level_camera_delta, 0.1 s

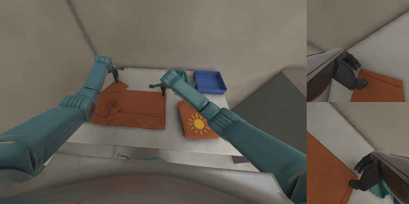R 67 533 440, 0 100 -7, 8 7 99, 32, tips 15 23 124, 21 70 125, 4 70 125. L -268 530 562, 2 100 -6, 26 -6 -96, 42, tips 15 -19 124, 21 -75 125, 4 -75 125. Base. Head 5 56. Camera 1403, 0 83 56, 100 0 0

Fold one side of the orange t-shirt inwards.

R500509500500500500501t500500500i500500500m500500500 L500511502501500500500t500500500m500500500 B500500500 E500500
